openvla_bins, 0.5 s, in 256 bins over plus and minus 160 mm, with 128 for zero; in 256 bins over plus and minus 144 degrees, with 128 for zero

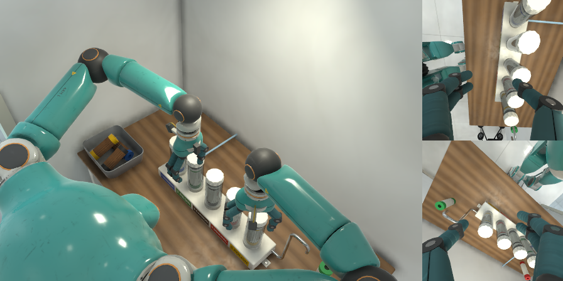R 96 208 909, -3 67 74, -99 -12 6, 85, tips 0 -52 145, 12 50 146, -12 50 147. L -65 80 1061, -4 67 74, 74 -48 47, 70, tips 0 44 146, 12 -43 147, -12 -43 146. Base. Camera 1128, 4 -68 -73

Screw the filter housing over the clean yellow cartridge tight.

done
